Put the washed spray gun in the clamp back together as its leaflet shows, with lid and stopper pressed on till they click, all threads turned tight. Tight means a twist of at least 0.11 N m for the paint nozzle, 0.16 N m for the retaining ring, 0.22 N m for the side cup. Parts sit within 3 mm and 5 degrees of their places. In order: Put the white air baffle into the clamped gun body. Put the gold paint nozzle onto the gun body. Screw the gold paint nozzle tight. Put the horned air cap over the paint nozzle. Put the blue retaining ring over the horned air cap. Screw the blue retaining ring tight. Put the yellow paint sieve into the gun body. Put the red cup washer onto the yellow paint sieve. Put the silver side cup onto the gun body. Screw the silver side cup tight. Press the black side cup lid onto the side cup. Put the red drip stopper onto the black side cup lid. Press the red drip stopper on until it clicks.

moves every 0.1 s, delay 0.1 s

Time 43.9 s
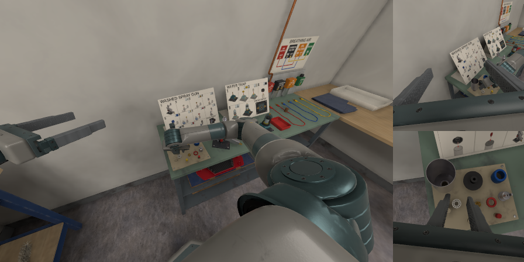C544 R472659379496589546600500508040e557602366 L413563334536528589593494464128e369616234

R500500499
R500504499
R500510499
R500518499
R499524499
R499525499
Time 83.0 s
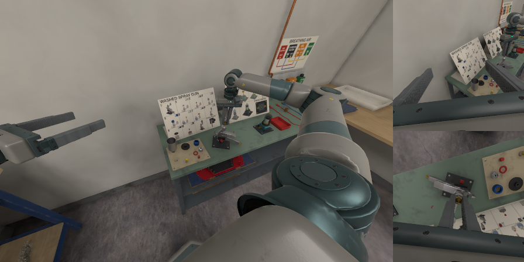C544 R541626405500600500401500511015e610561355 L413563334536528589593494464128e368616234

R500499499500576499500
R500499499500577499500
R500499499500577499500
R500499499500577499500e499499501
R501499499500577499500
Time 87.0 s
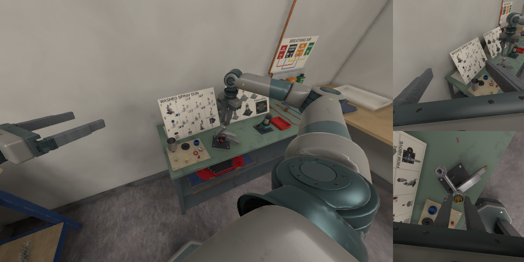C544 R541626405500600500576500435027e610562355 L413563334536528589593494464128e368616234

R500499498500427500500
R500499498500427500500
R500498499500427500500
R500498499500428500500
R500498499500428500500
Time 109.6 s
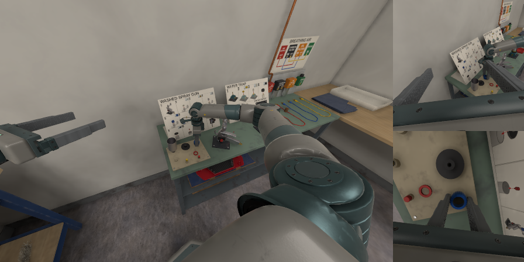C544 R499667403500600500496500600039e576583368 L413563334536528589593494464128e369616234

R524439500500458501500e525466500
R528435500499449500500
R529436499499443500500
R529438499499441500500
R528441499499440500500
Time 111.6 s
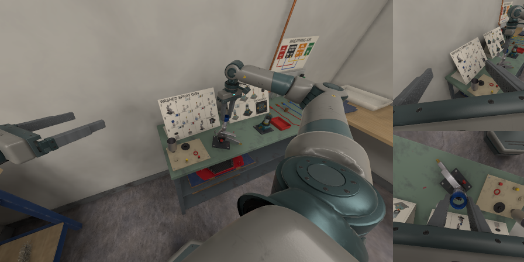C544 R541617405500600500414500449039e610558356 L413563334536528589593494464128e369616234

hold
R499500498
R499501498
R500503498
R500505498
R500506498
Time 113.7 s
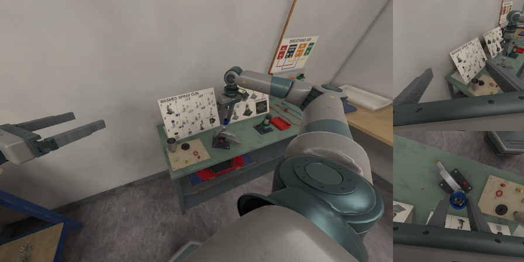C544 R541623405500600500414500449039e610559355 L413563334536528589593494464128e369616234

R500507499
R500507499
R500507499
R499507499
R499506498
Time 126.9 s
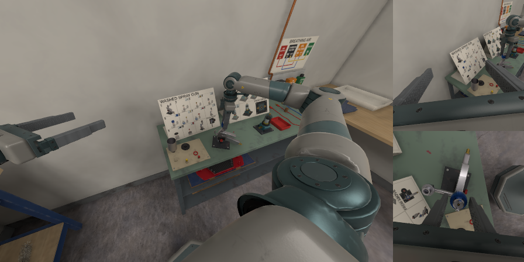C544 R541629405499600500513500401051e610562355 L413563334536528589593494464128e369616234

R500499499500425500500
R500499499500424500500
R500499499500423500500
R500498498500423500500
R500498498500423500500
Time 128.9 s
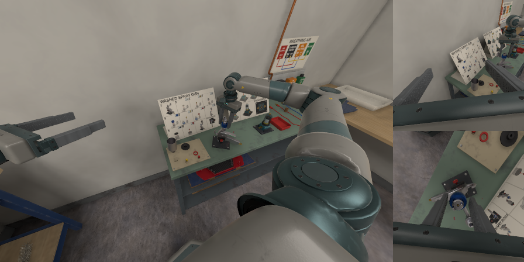C544 R541630405500600501422499562051e610561355 L413563334536528589593494464128e369616234

R500499498500424500500
R500499499500427500500
R500499499500445500500
hold
hold
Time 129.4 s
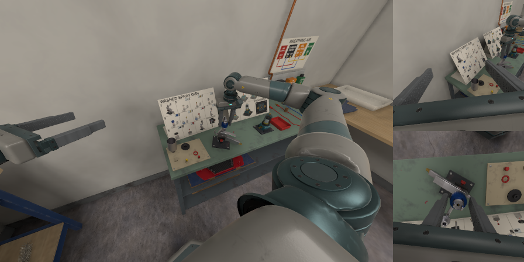C544 R541630405499600500404500473051e610561355 L413563334536528589593494464128e369616234

hold
hold
hold
R499498498500500500460
R499498498500500500460
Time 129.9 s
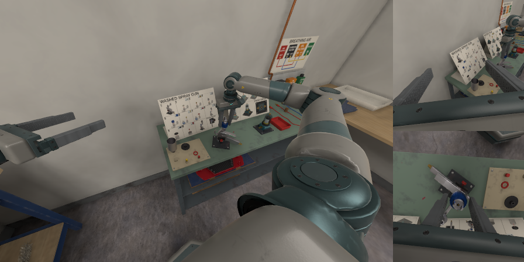C544 R541630405500600500405500469049e610561355 L413563334536528589593494464128e369616234

R499498498500500500461
hold
R499498498500503500500
R499498498500522500500e498497502
R499498498500544500500
R499498498500563500500
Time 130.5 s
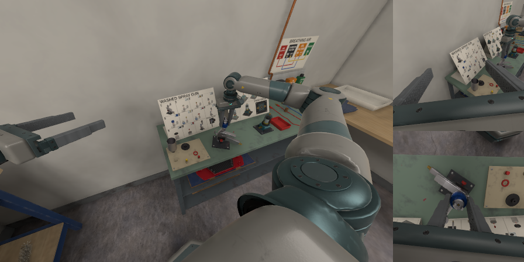C544 R541630405500600500401500485039e610561355 L413563334536528589593494464128e368616234

R499499498500572500500
R499499498500575500500
R499499498500577500500
R499499498500577500500
R499499498500577500500
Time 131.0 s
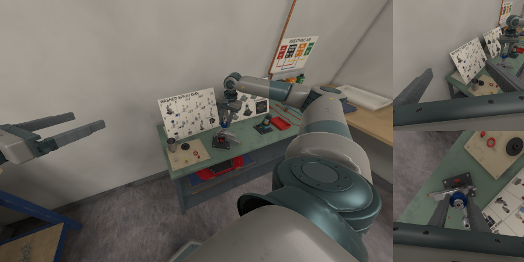C544 R541630405499600501431499572039e610561355 L413563334536528589593494464128e368616234

R499499498500577500500
R499499499500577500500
R499499499500578500500e496501503
R499499499500578500500
R499499499500578500500
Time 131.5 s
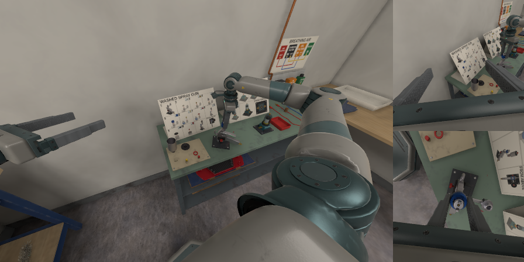C544 R541630405500600501524499597039e610561355 L413563334536528589593494465128e368616234

R499499499500577500500
R499499499500577500500
R499499499500577500500
R499499499500578500500e498499502
R499499499500578500500
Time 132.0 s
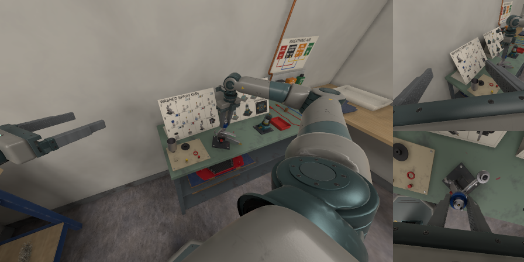C544 R541630405500600501591500541039e610562355 L413563334536528589593494465128e369616234

R499499499500578500500
R499499499500577500500
R499499499500577500500
R499499499500577500500
R499499499500577500500
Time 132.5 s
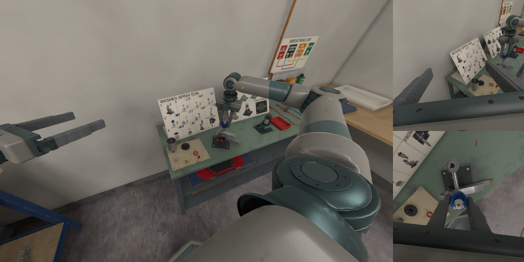C544 R541630405500600500577500437039e610561355 L413563334536528589593494464128e368616234

R499499499500577500500
R499499499500577500500
R499499499500573500500
R499499499500555500500e499498501
hold
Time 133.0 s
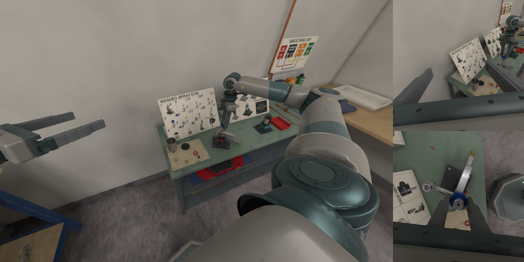C544 R541630405500600500492500400039e610562355 L413563334536528589593494464128e368616234

hold
hold
hold
hold
R500498499500500500512
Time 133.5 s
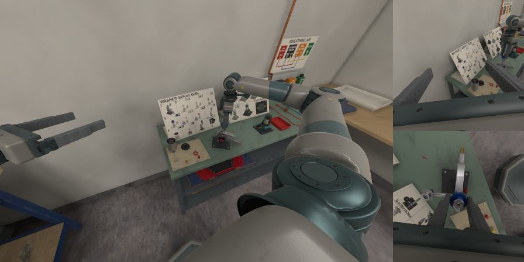C544 R540630405500600500480500402039e610561355 L413563334536528589593494465128e368616234

hold
hold
hold
R500499498500496500500
R500499498500479500500
R500499498500458500500
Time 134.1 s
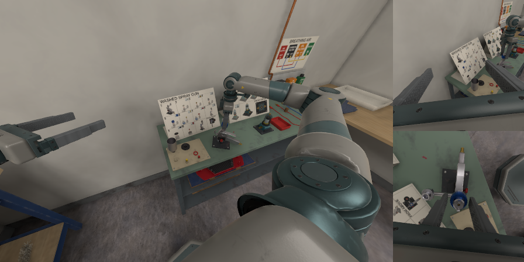C544 R541630405500600500481500402051e610561355 L413563334536528589593494465128e369616234

R500499499500441501500
R500498499500432501500
R500498499500429501500
R500498498501428500500
R499499498501428500500
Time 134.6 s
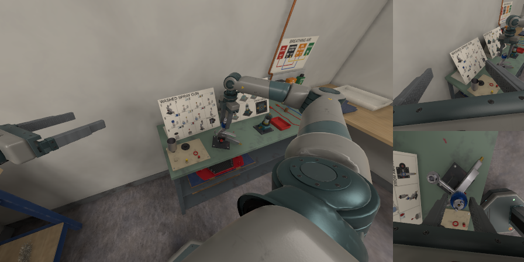C544 R541630405499600499555500416051e610562355 L413563334536528589593494464128e369616234

R499499498501428500500
R500499499500428501500
R500498499500427501500
R500498499500427501500e499499501
R500498499500427500500
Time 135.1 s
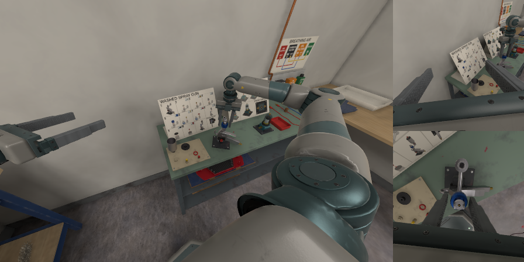C544 R541630405500600500599500486051e610562355 L413563334536528589593494464128e369616234

R500498499501428500500
R500498498501428500500
R500499498500428501500
R500499498500427501500
R500499499500427501500
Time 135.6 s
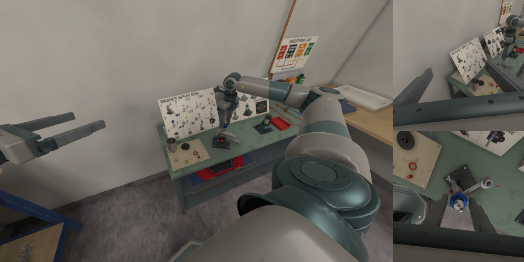C544 R541630405500600500569500573051e610562355 L413563334536528589593494464128e369616234

R500498499500427500500e498498502
R500498499500427500500
R499498499500428500500
R499498498500428500500
R500499498500431501500
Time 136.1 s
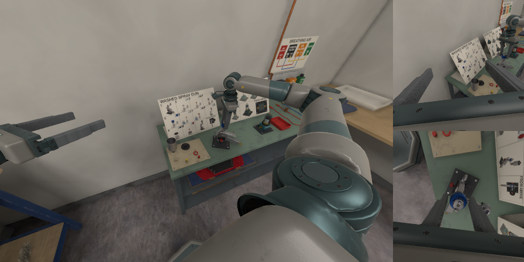C544 R541629405500600500480500598051e610561355 L413563334536528589593494465128e369616234

R500499498500448500500
hold
hold
hold
hold
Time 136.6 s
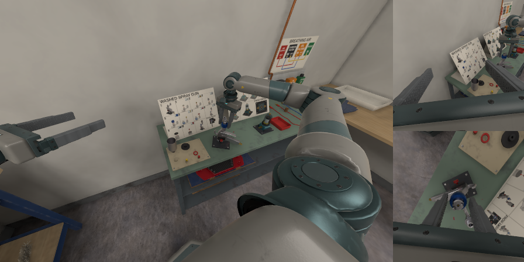C544 R541629405500600500426500567051e610561355 L413563334536528589593494464128e368616234

hold
R500498499500500501460
R500498499500500501460
R499498499501500501461
hold
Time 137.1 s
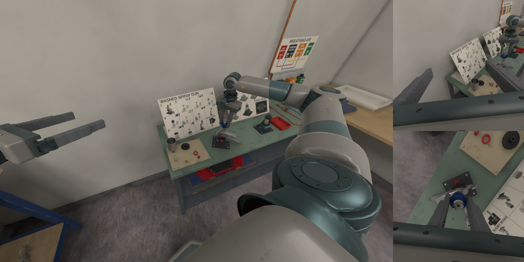C544 R541629405500600500425500567039e610561355 L413563334536528589593494464128e369616234

R500498499501503500500
R500498499501520500500
R500498499501540500500
R500499499501557500500
R500499499501565499500
R500499499501568499500e498498502
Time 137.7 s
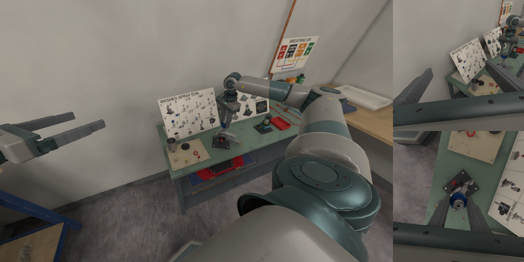C544 R541629405499600500457500590039e610561355 L413563334536528589593494464128e369616234

R500499499501569499500
R500499499501569499500
R500499499500569499500
R500499499500569499500
R500499499500569499500
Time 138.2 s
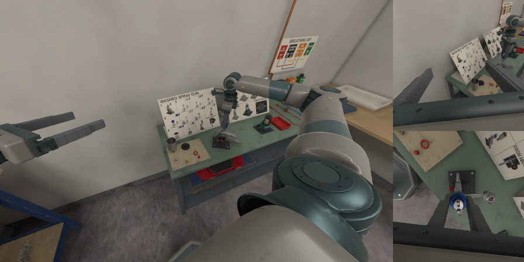C544 R541629405500600500552500586039e610561355 L413563334536528589593494465128e368616234

R500499498500570499500
R500499498500568499500
R500499498500561499500
R500499498500552498500
R500499498500546498500
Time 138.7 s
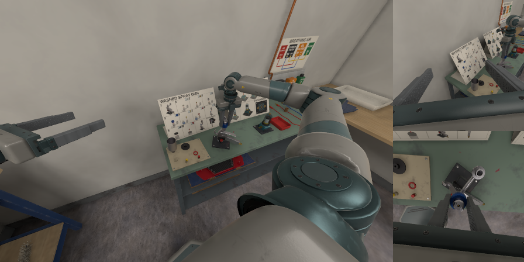C544 R541629405499600500598501518039e610561355 L413563334536528589593494464128e368616234

R500499498500542498500
R499499498500541499500
R499499498499538499500
R499499498499528499500
R499499498499517499500
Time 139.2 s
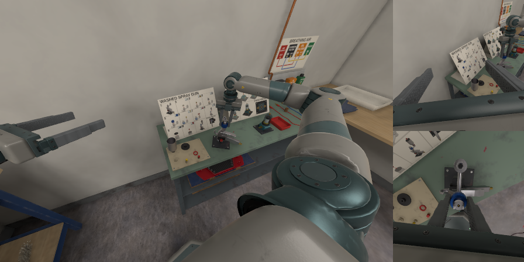C544 R541629405499600500596501471039e610562355 L413563334536528589593494464128e368616234

hold
hold
hold
hold
R499499498499501499513
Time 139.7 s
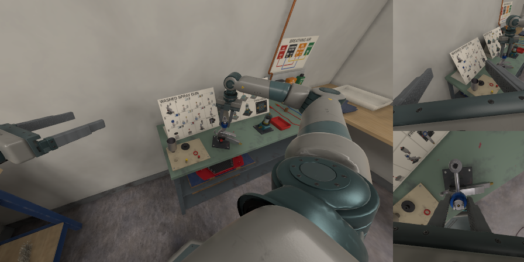C544 R541629405499600500592500461039e610562355 L413563334536528589593494464128e368616234

hold
R500498498500500499500
hold
hold
hold
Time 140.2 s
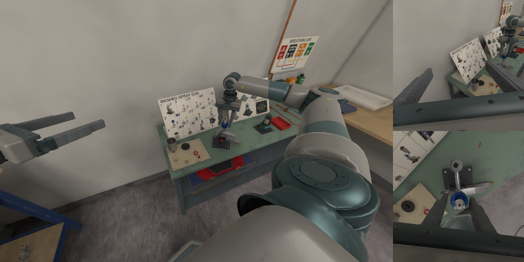C544 R541629405500600500592500461052e610562355 L413563334536528589593494464128e368616234

R500499499
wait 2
R500490499
R499480498
R495464496501499500500e497492503
R487456490502496501500e496489504
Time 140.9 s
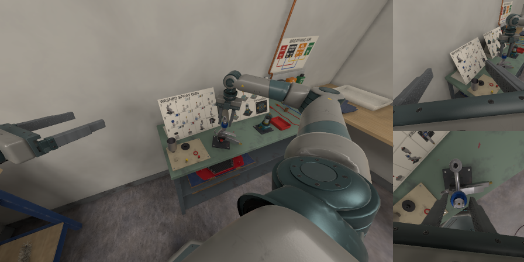C544 R541627405500600500592499461052e610562355 L413563334536528589593494464128e368616234

R469462479504490503500
R451477466507483504500
R437496458510476505500
R431510455513472505500
R432525455515469505500
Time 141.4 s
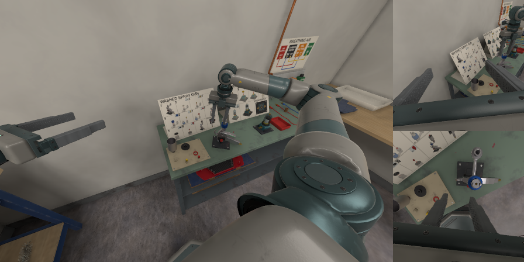C544 R526617396496600507598505479052e608560357 L413563334536528589593494465128e369616234

R435537457516468504500
R439548460517467503500
R442554462518467502500e470531514
R443556463518468502500
R445557463518470501500
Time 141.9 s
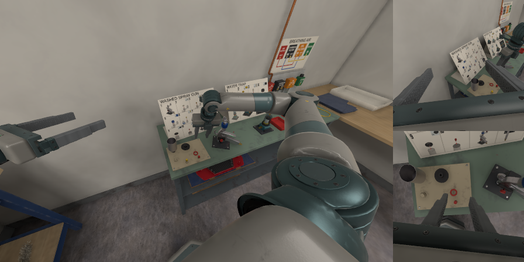C544 R503633381486596525597509522052e598568362 L413563334536528589593494465128e369616234

R447556464517474500500
R451555466515478499500
R464547475511484500500
R477538483
R490524491
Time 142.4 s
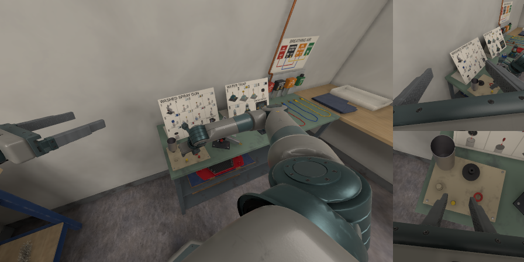C544 R485654369477590538586501551052e583585366 L413563334536528589593494465128e369616234

hold
hold
hold
hold
hold
R500505499500500499474
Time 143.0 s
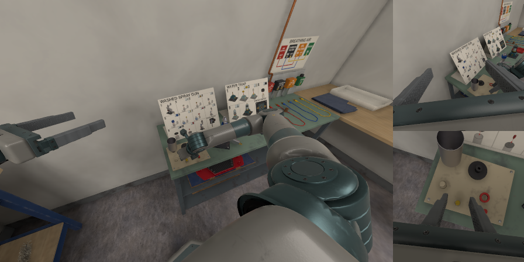C544 R483658368475589539585501553052e581590365 L413563334536528589593494465128e369616234

R500510499
R500516499
R500517499
R500513499
hold
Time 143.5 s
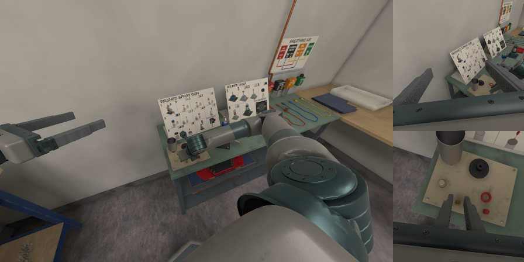C544 R483662368476589538585500553026e580592364 L413563334536528589593494465128e369616234

hold
hold
hold
R500499499501500500483
Re498497502
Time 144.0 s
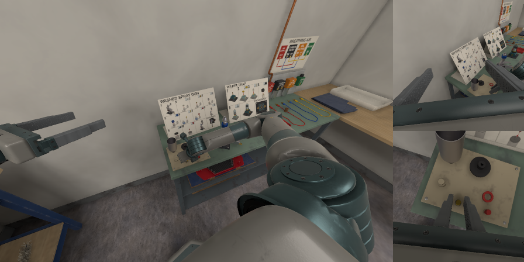C544 R483664368476589539585500553026e580593364 L413563334536528589593494464128e369616234

hold
hold
R501499499500500500496
hold
hold
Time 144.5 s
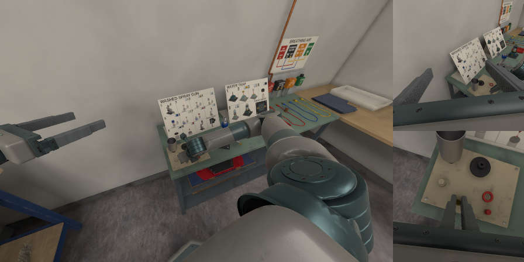C544 R483665368476589539585500553012e580592364 L413563334536528589593494464128e369616234

R500491499
R501482501
R508467508500502500500
R519456517499505500500
R531449527499508500500
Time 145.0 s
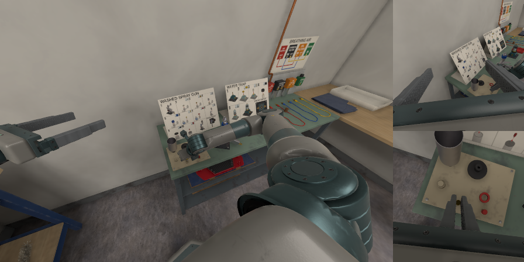C544 R485657370476589539585500552012e582588365 L413563334536528589593494464128e369616234

R539445536499511500500
R545445541499513499500
R547445543499514499500e539458491
R548445544499515499500e537460489
R549446544500516500500e533464487
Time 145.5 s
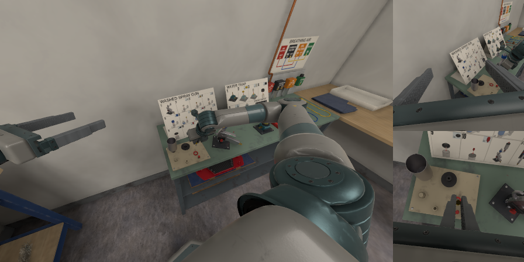C544 R499639383482590541592500540012e594576363 L413563334536528589593494464128e369616234

R549447545500516500500e531468486
R551451545500517500500e529473485
R554457548501516500500e526475484
R556465551501516500500
R559475553501515500500
